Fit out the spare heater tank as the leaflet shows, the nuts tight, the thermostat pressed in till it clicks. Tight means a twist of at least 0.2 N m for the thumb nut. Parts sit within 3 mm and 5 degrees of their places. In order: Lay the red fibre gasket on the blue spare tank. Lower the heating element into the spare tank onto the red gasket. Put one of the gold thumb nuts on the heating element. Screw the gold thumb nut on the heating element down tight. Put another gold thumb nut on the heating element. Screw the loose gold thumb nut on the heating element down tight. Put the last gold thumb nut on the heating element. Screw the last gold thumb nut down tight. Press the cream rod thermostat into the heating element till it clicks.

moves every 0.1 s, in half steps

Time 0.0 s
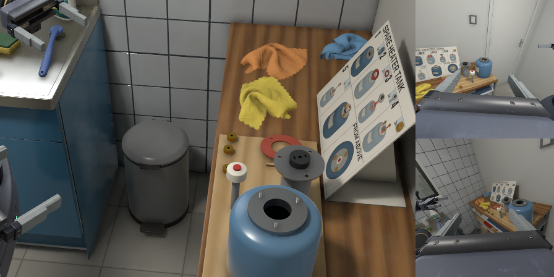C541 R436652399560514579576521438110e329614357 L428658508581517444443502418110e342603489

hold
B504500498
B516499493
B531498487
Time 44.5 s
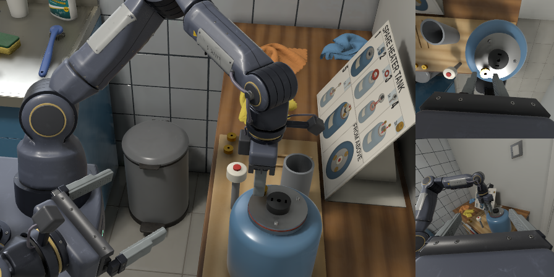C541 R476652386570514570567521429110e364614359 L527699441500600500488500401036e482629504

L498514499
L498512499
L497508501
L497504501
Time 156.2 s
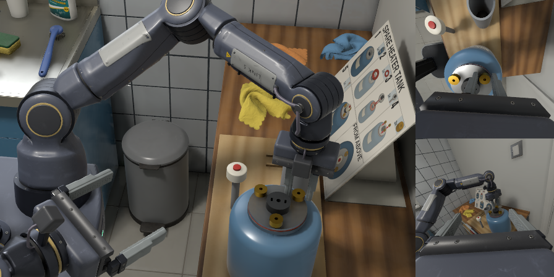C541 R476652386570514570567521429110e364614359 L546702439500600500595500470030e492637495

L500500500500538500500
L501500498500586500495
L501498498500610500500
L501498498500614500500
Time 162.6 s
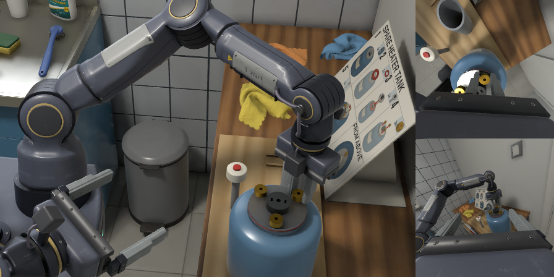C541 R476652386570514570567521429110e364614359 L546702438500600500561500421025e493640495

L499498497500618500500
L499498497500616500500
L497498496500614500500e513524506
L497498496500608500500
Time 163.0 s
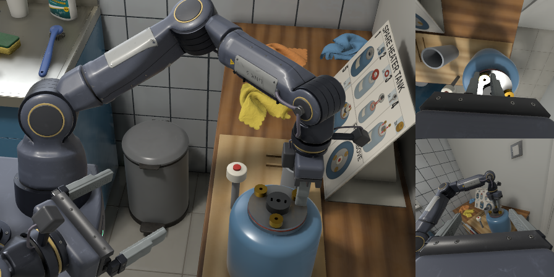C541 R476652386570514570567521429110e364614359 L546702438500600501482501402025e495644496

L499498497500568500500
L498498499
L498498499500504500500
hold
hold
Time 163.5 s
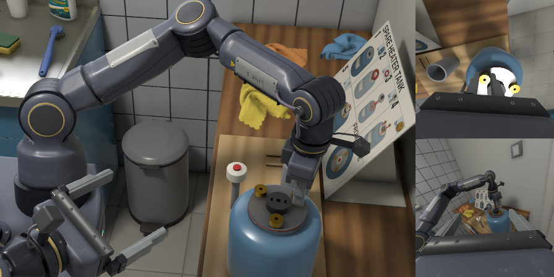C541 R476652386570514570567521429110e364614359 L546702437500600501462501407025e496646497

L498498499498504499510
L497498501498500499506
L499498502500458500500
L498498504500412500500
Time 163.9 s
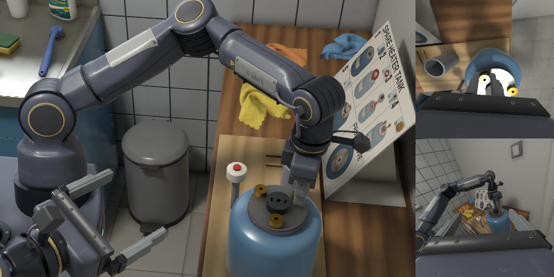C541 R476652386570514570567521429110e364614359 L547702437500600500481500402032e496645497

L498498504500392500500
L497498505500386500500
L497498505500388500500
L496500504500384500500e492486498
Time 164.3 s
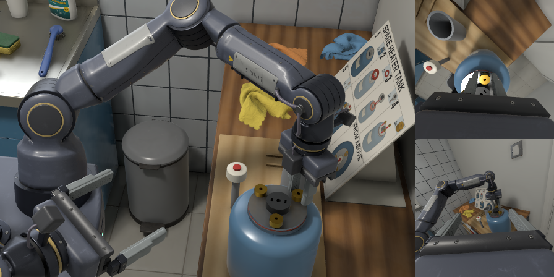C541 R476652386570514570567521429110e364614359 L546702438500600500559500419031e494641496

L494498504500384500500
L494498504500392500495
L496498500500430500500
L498498499500474500500
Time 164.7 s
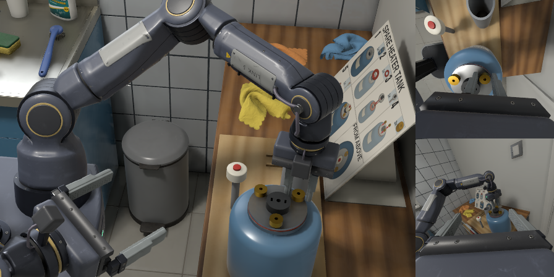C541 R476652386570514570567521429110e364614359 L546702439500600500595500470029e492637495

L500500500500536500500
L500500500500586500495
L502500501500610500500
L503498499500616500500
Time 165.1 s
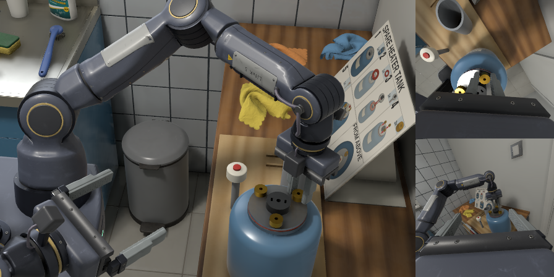C541 R476652386570514570567521429110e364614359 L546702438500600500560500420025e493640496

L501498498500614500500e513526506
L501498498500612500505
L499498497500616500500
L499498497498608499510
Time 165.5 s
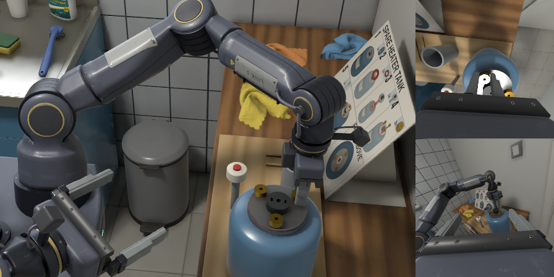C541 R476652386570514570567521429110e364614359 L546702438499600501481501402025e495644496

L499498497498572499505
L500498500498524499500
L500498500501464498500
L501498503501414498500
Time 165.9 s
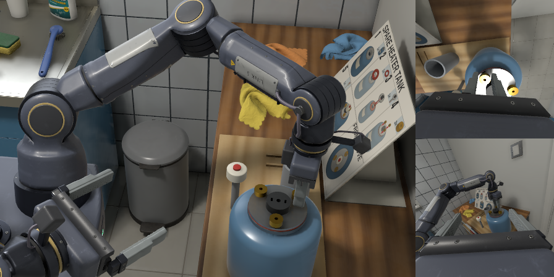C541 R476652386570514570567521429110e364614359 L547702438500600501479501402030e496645497

L498498504500388500500
L496500504500384500500e492486498
L496498504500386500500
L496498504500386500500
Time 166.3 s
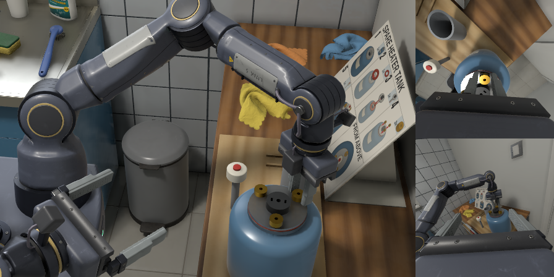C541 R476652386570514570567521429110e364614359 L546702438499600500559501419030e494641496

L494498504500386500500
L495498502500392500495
L495498502500428500500
L497498501500476500500
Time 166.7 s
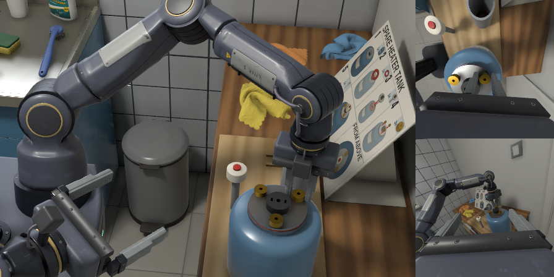C541 R476652386570514570567521429110e364614359 L546702439500600500595500470025e492637495

L500500500500538500500e506514505
L501500498500586500495
L501500498500610500500
L501500498500616500500
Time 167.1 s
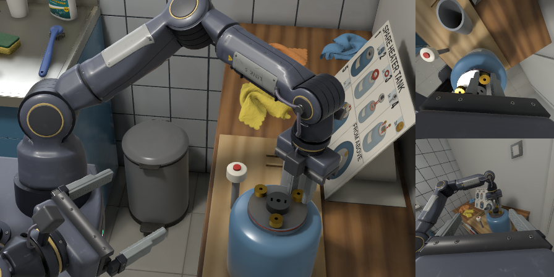C541 R476652386570514570567521429110e364614359 L546702438500600500560501420025e493640496

L499500497500616500500
L499500497500612500500
L499500497500614500500
L497500496500608500510e511524505
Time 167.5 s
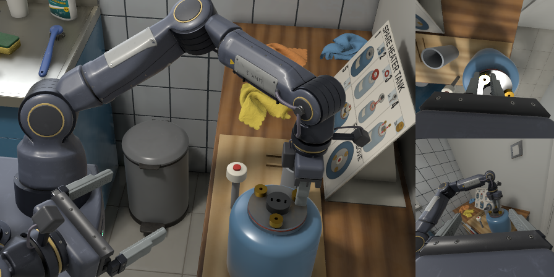C541 R476652386570514570567521429110e364614359 L546702438500600501481501402025e495644496

L499500497500570500505
L498500499500524500500
L499500502498464499500
L498498504498414499500
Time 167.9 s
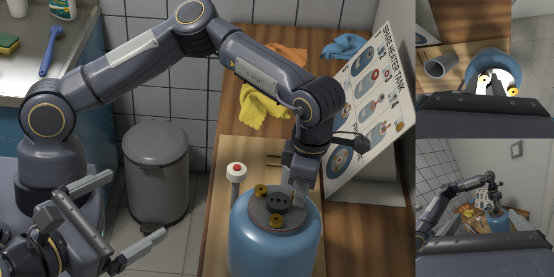C541 R476652386570514570567521429110e364614359 L547703438500600500481500402030e496646497

L497496505500388500500
L496498503500386500500
L498498504500384500500
L496498504500386500500
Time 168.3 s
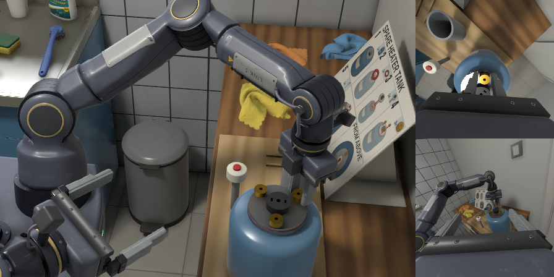C541 R476652386570514570567521429110e364614359 L546703438500600500559500419030e494641496

L496498504500384500500e493484496
L494498504500392500495
L495500502500428500500
L497498501500474500500
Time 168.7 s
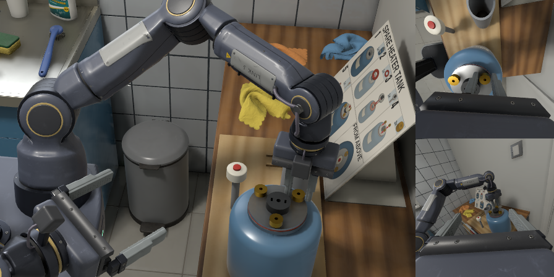C541 R476652386570514570567521429110e364614359 L546703439500600500595500470030e492638495

L500498500500538500500
L503498499500588500500
L501500498500612500495
L501500498500614500500
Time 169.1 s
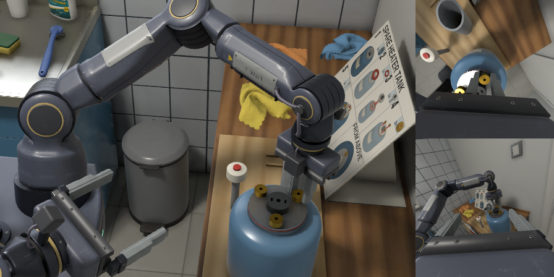C541 R476652386570514570567521429110e364614359 L546702438500600500561500421025e493640496

L499500497500614500500e511524505
L499500497500616500500
L497500496500616500500
L497500496500606500510
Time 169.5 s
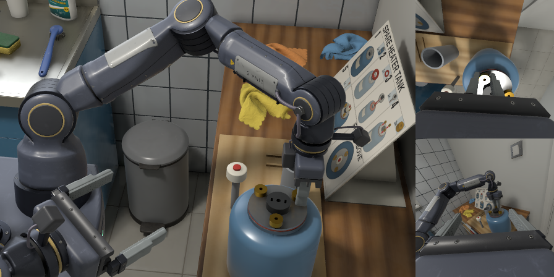C541 R476652386570514570567521429110e364614359 L547703438500600501482501402025e495644496

L496500498500572500506
L498500499500526500500
L497500501500464500500
L498498504500414500500e496492500
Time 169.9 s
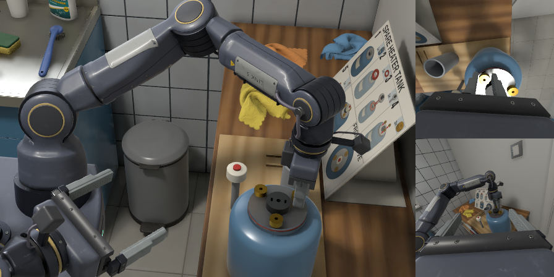C541 R476652386570514570567521429110e364614359 L546703438500600501480501402031e496645496

L497496505500390500500
L497498505500384500500
L498498504500386500500
L496498503500384500500
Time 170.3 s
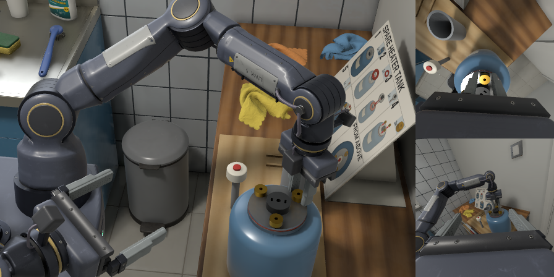C541 R476652386570514570567521429110e364614359 L546703438499600500559501419031e494642496

L494498504500384500500
L494498504501392498495e492484498
L496498503501428498500
L497498501500476500500
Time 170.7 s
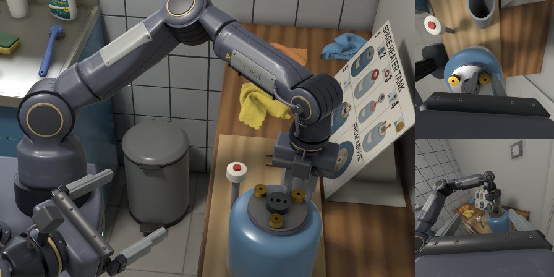C541 R476652386570514570567521429110e364614359 L546703439500600500595500470026e492638495

L500498500500538500500
L501500498500586500495
L502500496500610500500
L500500496500616500495
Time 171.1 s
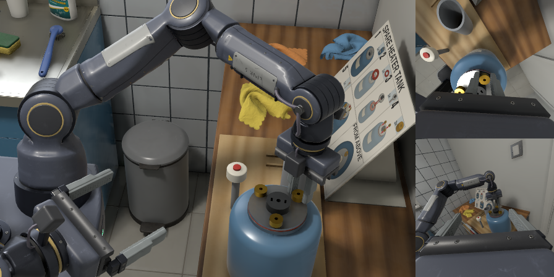C541 R476652386570514570567521429110e364614359 L546703439500600501561500421025e493640496

L500500496500618500500
L497500496499616502500
L497500496499614502500
L497500496500608500500e509524504
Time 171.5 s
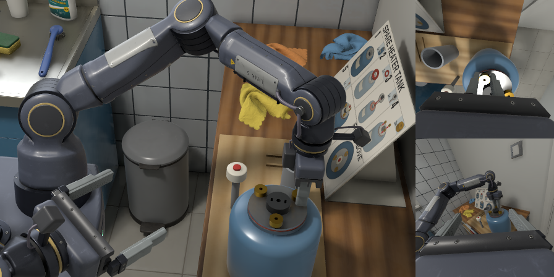C541 R476652386570514570567521429110e364614359 L547703438500600500483500402025e495644496

L496500498500568500500
L496500500500528500500
L497498501
hold
L497498501500500500510
